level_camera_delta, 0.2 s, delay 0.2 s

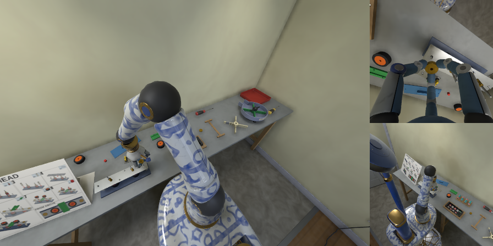R -253 676 318, 0 100 0, -88 0 -47, 22, tips 0 -18 146, 17 10 145, -17 10 145. Base. Camera 803, 0 74 67, 100 0 0

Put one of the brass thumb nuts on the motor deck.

R502519499500500500485t500511494i486492493m514493493
